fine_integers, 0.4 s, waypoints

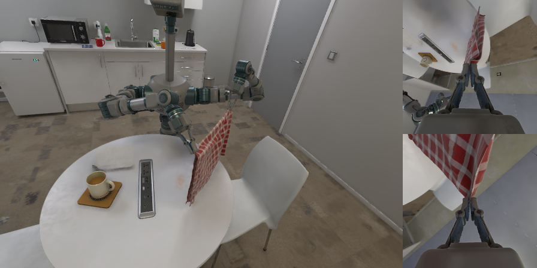R 701 58 1100, 69 39 -61, 7 80 60, 2. L 367 307 1097, 36 -29 -89, 43 89 -12, 2. Base. Camera 1241 -56 1562, -79 20 -57, 18 98 10
70098,5809,109967,3909,22974,7297,231,36724,30730,109726,5663,26373,-2994,234,0,0,0

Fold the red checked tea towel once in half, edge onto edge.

71779,14024,109739,514,21970,6721,36,33887,30375,109712,1969,27357,-4262,0,-2,-13,1
